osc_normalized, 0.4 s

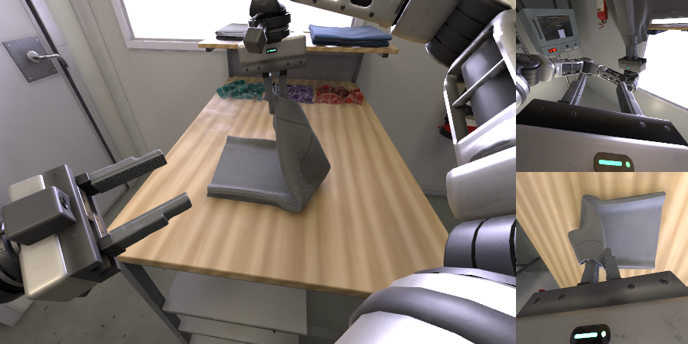R 437 -320 1010, -9 -12 -99, 61 77 -15, 12. L 314 -63 1029, 2 -99 10, 96 5 29, 56. Base. Head -34 40. Camera 110 -48 1192, 63 -43 -64, -56 -83 0

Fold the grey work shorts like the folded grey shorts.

[0.176, 0.218, -0.096, -0.082, 0.063, -0.014, 0.86, 0.000, 0.000, 0.000, 0.000, 0.000, 0.000, -0.02, 0.000, 0.000, 0.000, 0.000, 0.000]
